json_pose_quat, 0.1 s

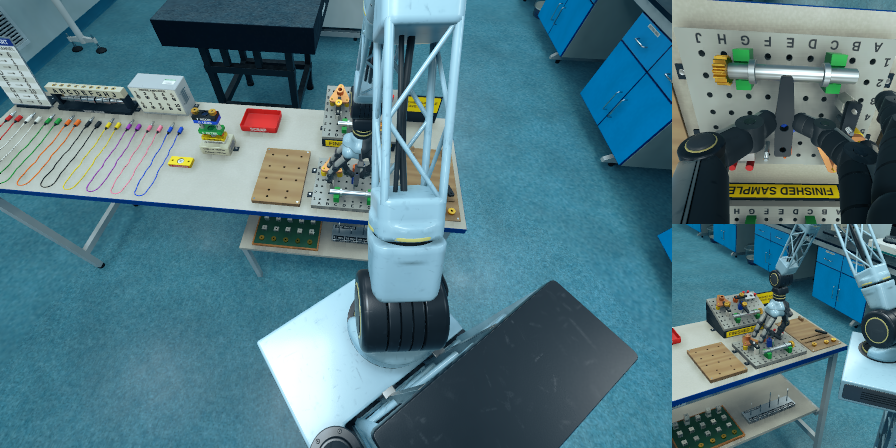R 530 -277 106, 2 1 -100, 64 77 2, 14, tips 0 -19 175, 30 99 175, 0 18 177, -30 98 175. Camera -2 165 876, 44 -29 -85, -55 -83 0
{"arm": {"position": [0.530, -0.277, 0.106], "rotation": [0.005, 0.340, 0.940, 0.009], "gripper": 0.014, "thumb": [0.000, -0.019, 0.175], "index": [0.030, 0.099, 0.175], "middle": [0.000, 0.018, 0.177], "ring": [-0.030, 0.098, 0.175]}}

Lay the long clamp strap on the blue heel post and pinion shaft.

{"arm": {"position": [0.534, -0.272, 0.096], "rotation": [0.007, 0.339, 0.941, 0.011], "gripper": 0.000, "thumb": [0.000, -0.002, 0.167], "index": [0.030, 0.098, 0.175], "middle": [0.000, -0.009, 0.165]}}
